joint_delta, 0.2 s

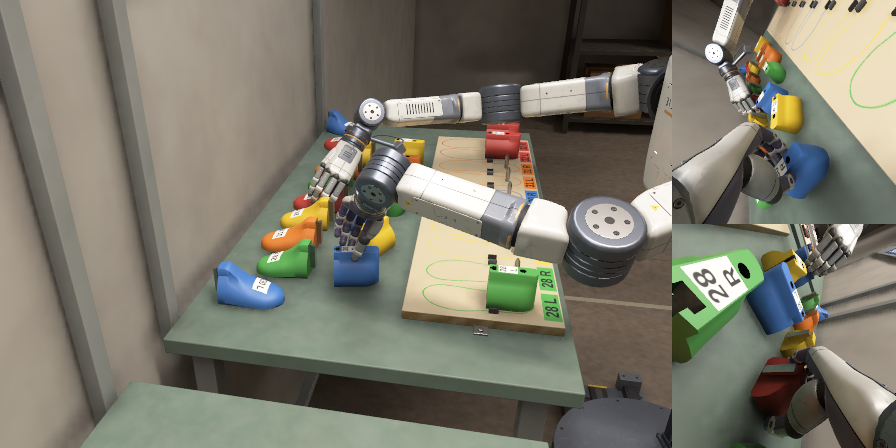R joints 75 26 -68 41 100 -54 -87, 789 -223 2, 47 -9 -88, 19 98 0, 70, tips 15 6 125, 21 90 125, 4 91 126, -13 84 122, -28 87 109. L joints 76 23 -64 55 95 -69 -76, 717 107 47, 34 -1 -94, 7 100 2, 21, tips 16 -33 123, 20 -69 125, 4 -68 125, -13 -64 121, -28 -66 110. Torso joints 633. Base. Camera 700 1058 585, 5 -89 -45, -100 -5 -2

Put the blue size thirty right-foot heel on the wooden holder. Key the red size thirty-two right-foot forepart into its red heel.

R520510496519503480520485t503544491i499473498m500485498r500499500l500499500 L521503502512498481520485t504469485i499525491m501514495r500501500l500502500 B500500500
